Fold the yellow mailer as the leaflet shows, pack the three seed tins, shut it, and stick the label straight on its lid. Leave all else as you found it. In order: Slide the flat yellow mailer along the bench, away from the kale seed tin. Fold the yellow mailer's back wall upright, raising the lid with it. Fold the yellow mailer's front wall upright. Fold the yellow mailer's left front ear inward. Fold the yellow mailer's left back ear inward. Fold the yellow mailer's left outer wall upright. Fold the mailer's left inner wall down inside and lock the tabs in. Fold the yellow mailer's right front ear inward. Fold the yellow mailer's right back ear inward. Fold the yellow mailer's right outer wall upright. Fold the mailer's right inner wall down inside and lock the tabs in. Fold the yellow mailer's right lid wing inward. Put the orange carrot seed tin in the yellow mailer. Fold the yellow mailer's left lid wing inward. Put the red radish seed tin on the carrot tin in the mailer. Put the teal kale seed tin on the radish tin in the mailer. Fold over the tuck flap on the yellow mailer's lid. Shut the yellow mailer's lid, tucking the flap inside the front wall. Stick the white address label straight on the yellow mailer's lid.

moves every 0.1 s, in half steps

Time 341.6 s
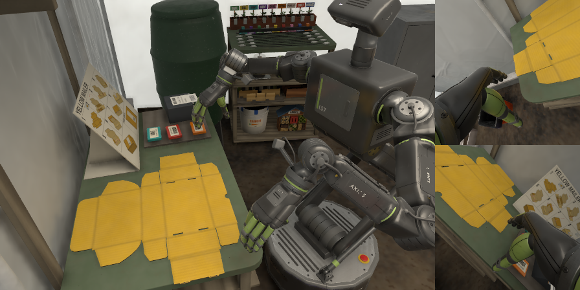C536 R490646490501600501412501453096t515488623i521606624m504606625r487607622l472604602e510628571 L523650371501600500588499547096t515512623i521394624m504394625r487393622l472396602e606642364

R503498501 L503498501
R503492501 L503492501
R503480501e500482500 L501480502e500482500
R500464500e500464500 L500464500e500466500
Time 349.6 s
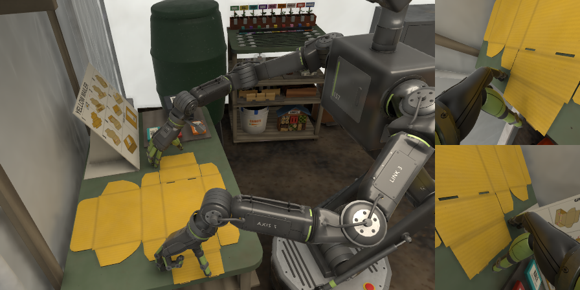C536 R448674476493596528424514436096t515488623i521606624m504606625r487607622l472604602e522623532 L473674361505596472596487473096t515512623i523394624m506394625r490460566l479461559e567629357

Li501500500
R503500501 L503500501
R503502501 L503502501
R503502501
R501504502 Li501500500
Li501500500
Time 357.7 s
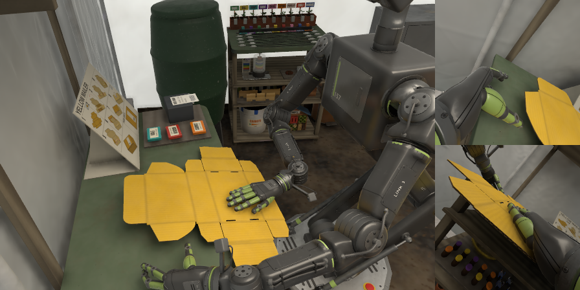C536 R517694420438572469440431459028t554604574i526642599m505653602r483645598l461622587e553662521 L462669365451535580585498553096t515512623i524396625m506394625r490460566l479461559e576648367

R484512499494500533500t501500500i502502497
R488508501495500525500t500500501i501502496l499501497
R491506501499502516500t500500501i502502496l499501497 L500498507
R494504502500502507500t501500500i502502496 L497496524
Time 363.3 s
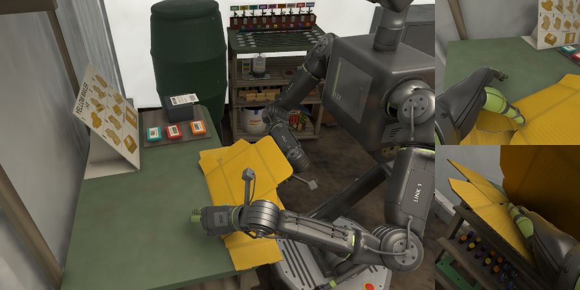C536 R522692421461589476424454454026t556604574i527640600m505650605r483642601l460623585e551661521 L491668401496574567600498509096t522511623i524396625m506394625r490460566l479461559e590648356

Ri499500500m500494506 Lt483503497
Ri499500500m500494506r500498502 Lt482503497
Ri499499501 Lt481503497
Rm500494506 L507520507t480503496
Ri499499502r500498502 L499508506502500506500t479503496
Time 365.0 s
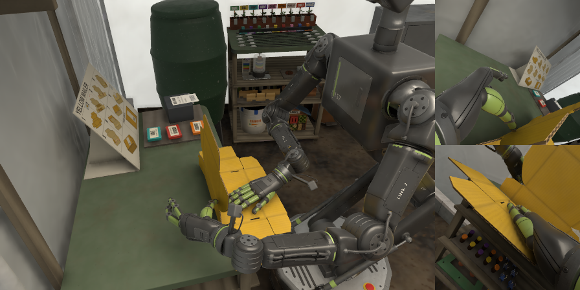C536 R522693422462589477423455454030t556604574i526644597m505653602r483645597l460623585e552661521 L475651396484517597599500517096t504514619i524396625m506394625r490460566l479461559e580652368

L464502445494474499500t511499503
L493504422492480498500t508498502
Rr499498502 L517498408494490499500
Rr499499501 L535496410494496499500
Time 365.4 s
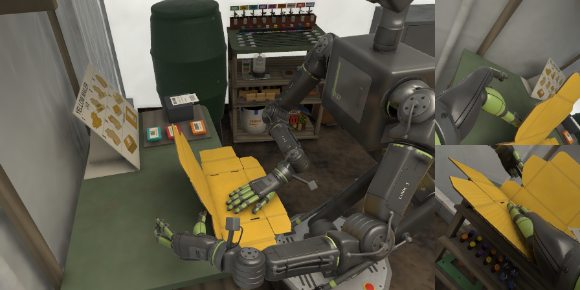C536 R522693422462589477423455454029t556604574i526644597m504653602r482645598l460623585e552661521 L472652379471520593595500530096t515513623i524396625m506394625r490460566l479461559e580650364

L552494428491502501500
Ri501498502r500498502 L579494463481508501500
L600494494474512501500e592504453
Re492494498 L609496510472514502500e601500457
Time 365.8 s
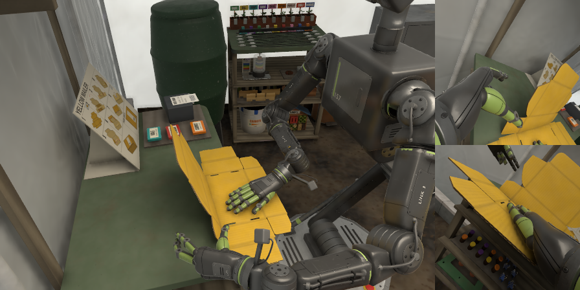C536 R522693422462589476423455454029t555604574i527643597m504653602r482645597l460623585e552661522 L488651370474532591597504526096t515512623i524396625m506394625r490460566l479461559e594649355

R499504506 L610498511472514502500
R499488506 L609500510472514502500
R500470507506500491500 L609502507472514502500
R500450514510500483500i500500501m500495505 L609504507472514502500
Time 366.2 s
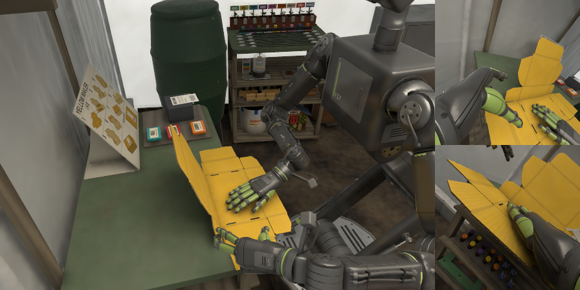C536 R522690422464591478422458453027t555604574i527642598m504649606r482643599l460623585e550660521 L512652371482551584598510515096t515512623i524396625m506394625r490460566l479461559e616647348

R502438520516498477500i500501499m500501500r500501499e464474491 L610506511471514503500
R503442522519496472500m500505495e459470487 L607512518470514506500
R502450520521496471500m500505495e463470482 L603518529470512509500
R499456520520496469500i499499500m500503496r500501499e465472478 L595526546470510513500
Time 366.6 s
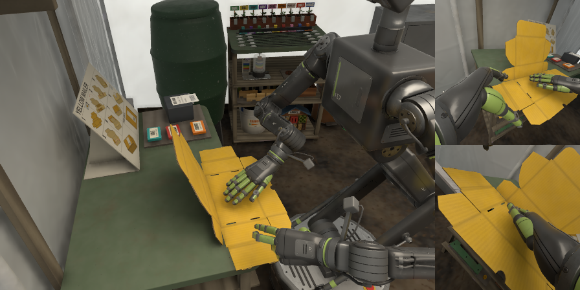C536 R523679427483598491417480447027t555604574i527641601m504652604r482644598l460623585e542654519 L535656374487568572599516503096t515512623i524396625m506394625r490460566l479461559e638642348

R498458518518498470500i499499500e467470477 L583534564473508517500
R494460516519498472500i500504495e469470473 L566540578476506519500
R490460514521496471500e468466468 L554542584480504521500
R489464512520496469500e462458473 L549544588482504523500
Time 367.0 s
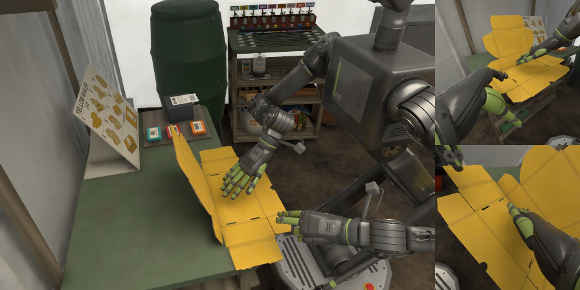C536 R522670431505600506417507445028t555604574i526640601m504653602r482645597l460623585e535648514 L550665390480578559595529494096t515512623i524396625m506394625r490460566l479461559e657645361

R488466511520496469500e457446476 L549542588480504521500
R485470510518496470500e458442478 L550540590480502521500
R484472509518496470500i500499500e464442479 L546538585480502521500
R483474507519496472500e467442477 L540532572483502517500
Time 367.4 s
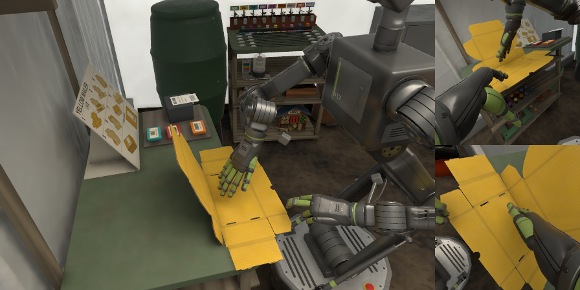C536 R520664433527594521424534445028t555604574i526640601m504653602r482645597l460623585e526636509 L560674408467582547589543487096t515512623i524396625m506394625r490460566l479461559e671646381

R482476505519498472500i501503496e471444476 L529524553487502514500
R482482505519498472500e477448477 L515512529
R483486504516496474500e482454478 L504504509498502501500
R487490502511498480500i500504495e487464482
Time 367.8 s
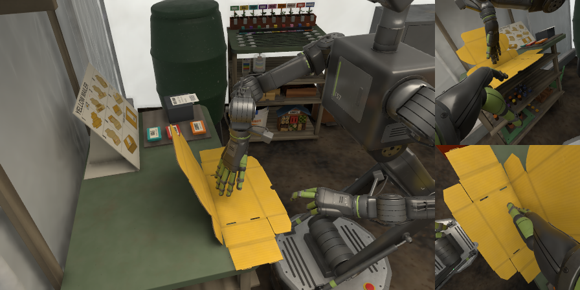C536 R517659435544583535434556450028t555604574i527640601m504653602r482645597l460623585e521624504 L564678415463582543586548483096t515512623i524396625m506394625r490460566l479461559e676644388

R492492503506498488500e492476488
hold
R499498503
R499500503500502500500i500499500
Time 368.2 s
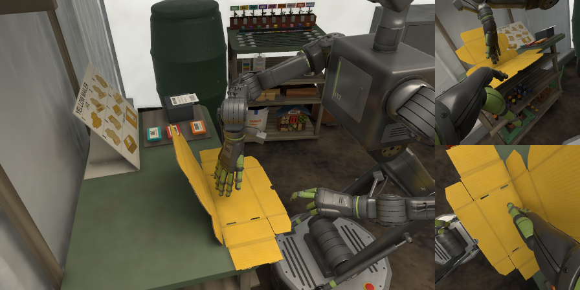C536 R516658435548579538438561451028t555604574i526641601m504653602r482645597l460623585e520621502 L564678415463582543586548483096t515512623i524396625m506394625r490460566l479461559e676644387

Ri500503496
R501500502500500500500
R501498502
hold
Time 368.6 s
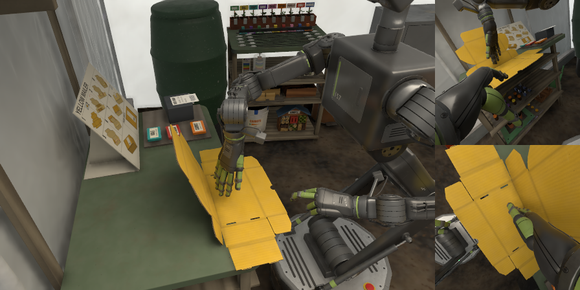C536 R516658435549579538438562452028t555604574i526641600m504653602r482645597l460623585e520621502 L564678415463582543586548483096t515512623i524396625m506394625r490460566l479461559e676644387

R497498502i500499500
R497500502i501503496 L499500503
R499500503
hold
hold
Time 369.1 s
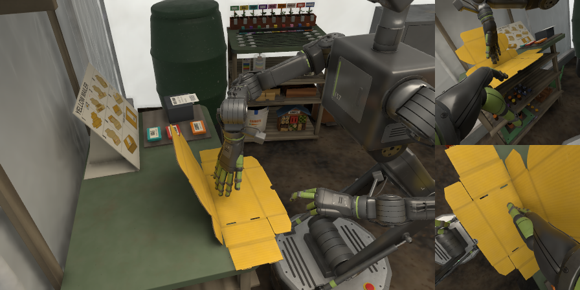C536 R516658435549579538438561452028t555604574i527641600m504653602r482645597l460623585e520621503 L564678415463582543586548483096t515512623i524396625m506394625r490460566l479461559e676644387

Lt501511496i498495498m498503500r500504499l501503500
Ri500499500 Lt500504499i498492497m498515501r501505498l502504499
Ri500503496 Lt499495501m498515501r501505497
Lt497484504m498511502l501501500
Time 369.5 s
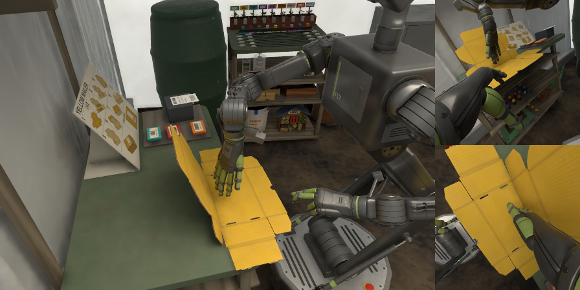C536 R516658435549579538438561452027t555604574i526639602m504653602r482645597l460623585e520621503 L564678415463582543586548483096t515515622i522390622m504406626r491464565l480465558e676644387

Lt498467505m499515499
Lt498467503m501515499
Ri500499500 Lt502464498m501514498
Ri500503497 Lt505464493m501514497
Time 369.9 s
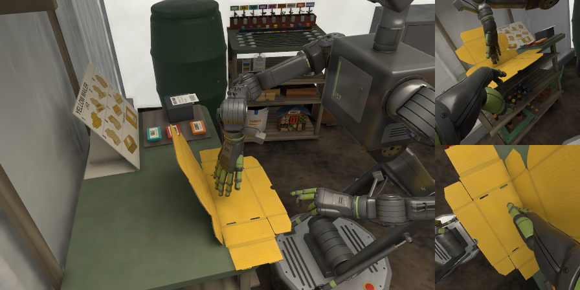C536 R516658435549579538438561452028t555604574i526640601m504653602r482645597l460623585e520621503 L564678415463582543586548483056t513477626i522388622m504423625r491466564l480465559e676644387

Lt506466489m501514496
Lt507469484m501513495
Ri500500499 Lt507472480m500513494
Ri500500499 Lt506475477m500512493
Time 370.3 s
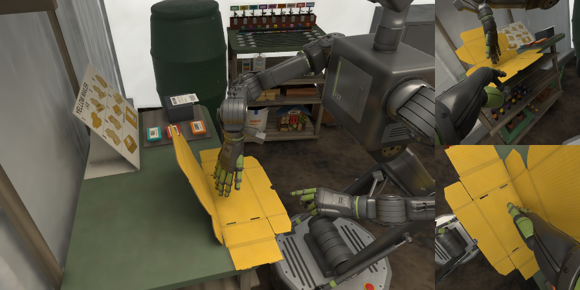C536 R516658435549579538438561452029t555604574i526642599m504653602r482645597l460623585e520621503 L564678415463582543586548483006t521435609i522388622m505441619r491466564l480465559e676644387

Ri501502497l499502497 Lt505481478m500512493
Rt511492504i500499500m500498502r500498502 Lm500511492
Rt523467520i499488511m501487511r501475518l500496504 Lm500510492
Rt514438538i498474519m502473519r504430520l506458520 Lm501510491
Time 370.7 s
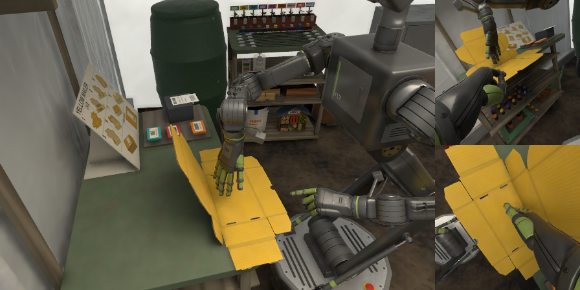C536 R516658435549579538438561452033t567594581i526635606m504649606r482638604l460622587e520621503 L564678415463582543586548483000t526418590i522388622m505455609r491466564l480465559e676644387

Rt479416544i498473517m502464518r507404485l515424503 Lm501509491
Rt441415529i499480510m501471512r506427451l517427468 Lm500508490
Rt450445511m500481504r504469452l505461458 Lm500507490
Rt468472498m500491501l506492472 Lm500507490
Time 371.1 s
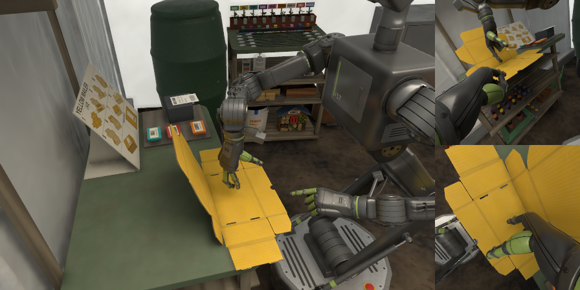C536 R516658435549579538438561452094t528498625i524603625m506610625r490540573l475538570e520621503 L564678415463582543586548483000t526418590i522388622m505467597r491466564l480465559e676644387

Rt487490497r500500493l504500493 Lm500505490
R498502501l502500496 L499500503m500503492
R490514500502500496500e498492497 L498516511501496504500m500501494
R482528498504498495500e495482493 L495536521502494510500m500499495
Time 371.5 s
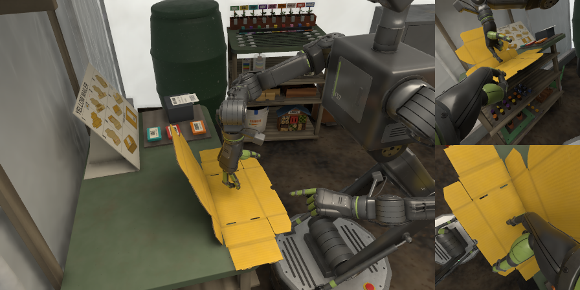C536 R515660435550578538438563452096t515488623i524601626m506607625r490540566l479539560e520621502 L563679416462582543586549484000t526418590i522388622m505472586r491466564l480465559e676644389

R476534497504498495500e494480492 L492556530506490515500m500499496e498512533
R479532498502500496500e496484491 L487568534507488517500m500499496e492526559
R488528501e498496494 L473560531506490515500m500499496e478540566
R497520502500500500500 L458538524504494512500m500498496e465544548
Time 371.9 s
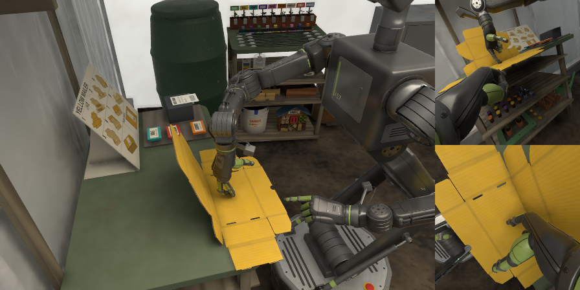C536 R511666434551576540440565453096t515488623i524601626m506604625r490540566l479539560e519617500 L559692422449574544580559493000t526418590i522388622m505470580r491466563l480465559e673650399

R502514503m500502501 L453516513m500498496
Ri500506498m500505501 L458500502m500498496
Rm500506501 L473476499m500498496
Ri501508497m501507500 L489456498499502498500m500498496
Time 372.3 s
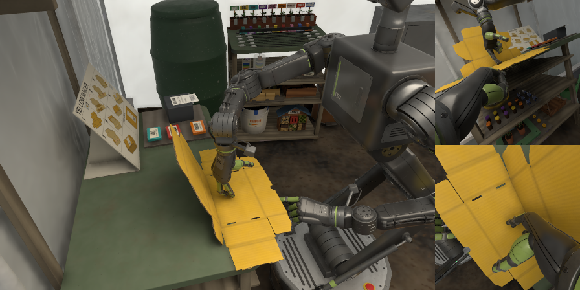C536 R511667434550577540440564452096t515488623i523600626m506602625r490540566l479539560e519617500 L551693424447573544579561494000t526418590i522388622m505467575r491466563l480465559e667656398

Ri501509497m501508500 L492442496498506497500m500498497
Ri501510497m501509500 L488438494497510495500m500497497
Ri501510496m501510499 L479438490498510494500i501496498m500497497
Ri501510496m501511499 L468444488499510491500i502492496
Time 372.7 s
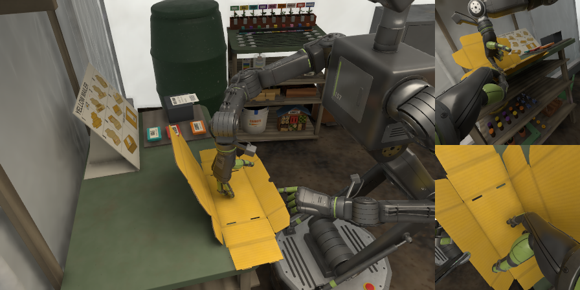C536 R511666434550577539439564452096t515488623i523603625m506602626r490540566l479539560e519617501 L549681422453576545581558487000t526418590i521391623m505464570r491466563l480465559e664656392

Ri501510496m501511499 L458450485495512486500t500498497i502494497e435540491
Ri501510496m501512499 L451456483492514481500i503494497e411544474
L445464480491516480500e391540451
Rm501512498 L441474478490518478500i502494497e379528438
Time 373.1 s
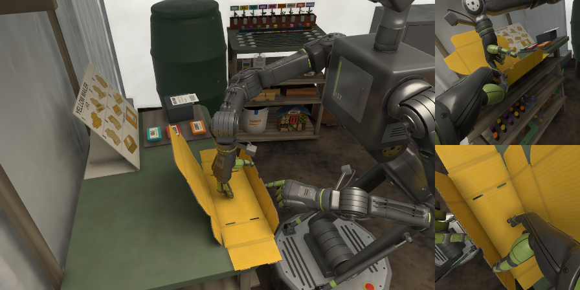C536 R511666434550577539439563452096t515488623i524606624m506604626r490540566l479539560e519617501 L540672418468584545586546476000t526419591i523394624m505463569r491466563l480465559e647665386

L439488479488518476500i500494497
Rm502512498 L440500481488516476500i497494497
L449514482491512480500i495494497
Rm502513497 L459520487493508486500i493494497
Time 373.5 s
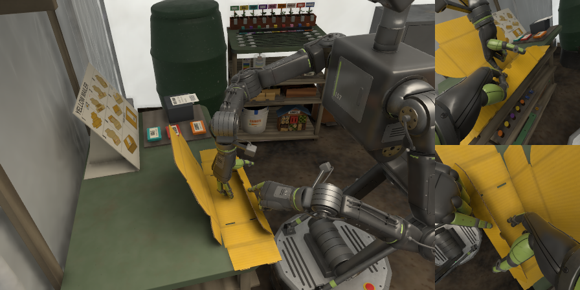C536 R511666434550577539439563452096t515488623i524607624m506604626r490540566l479539560e519617501 L530672414487591540588529462000t526419591i523392623m505463569r491466563l480465559e623666374

R505518507500500500500 Li492494496
R507520507496500505500m502513498 L500504500500498500500
R512522511488500511500i501504498 L517496507503494505500i493494497
R514524513484500516500i501503499m502513498 L527490511506490508500i495494497
